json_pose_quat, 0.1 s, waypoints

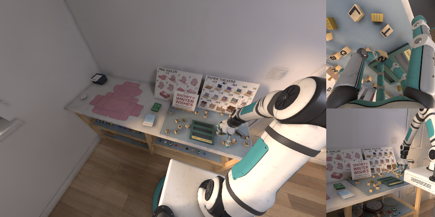R 490 -98 83, 7 0 -100, 0 100 0, 20, tips 0 -17 146, 98 -32 140, 11 17 147, -10 13 145, -103 -33 138. Base. Camera 14 209 828, 59 19 -78, 30 -95 0
{"arm": {"position": [0.490, -0.098, 0.083], "rotation": [0.037, -0.001, 0.999, 0.000], "gripper": 0.020, "thumb": [0.000, -0.017, 0.146], "index": [0.098, -0.032, 0.140], "middle": [0.011, 0.017, 0.147], "ring": [-0.010, 0.013, 0.145], "little": [-0.103, -0.033, 0.138]}, "base": [0.000, 0.000, 0.000]}

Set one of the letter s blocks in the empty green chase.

{"arm": {"position": [0.521, -0.065, 0.080], "rotation": [0.052, -0.303, 0.952, -0.015], "gripper": 0.004, "thumb": [0.000, -0.014, 0.145], "index": [0.097, -0.031, 0.141], "middle": [0.008, 0.011, 0.144], "ring": [-0.009, 0.012, 0.145], "little": [-0.101, -0.033, 0.139]}, "base": [0.000, 0.001, 0.001]}
